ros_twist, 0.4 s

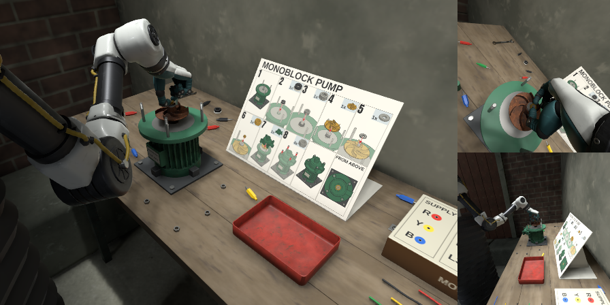R 506 -369 202, 0 0 -100, 84 -54 0, 2, tips 18 34 106, 18 58 107, 6 44 70, -10 40 62, -21 39 56. Base. Camera -301 -445 592, 82 -7 -57, -10 -100 -1

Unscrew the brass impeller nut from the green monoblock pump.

twist: {linear: {x: 0.004, y: 0.004, z: 0.000}, angular: {x: -0.02, y: 0.01, z: 2.00}}
gripper: {position: 0.000}
thumb: {thumb_x: -0.002, thumb_y: 0.003, thumb_z: -0.002}
index: {index_x: 0.000, index_y: 0.000, index_z: 0.000}
middle: {middle_x: 0.000, middle_y: 0.000, middle_z: -0.007}
ring: {ring_x: 0.000, ring_y: 0.000, ring_z: -0.007}
little: {little_x: 0.000, little_y: 0.002, little_z: -0.004}
cmd_vel: {linear: {x: 0.000, y: 0.000}, angular: {z: 0.000}}
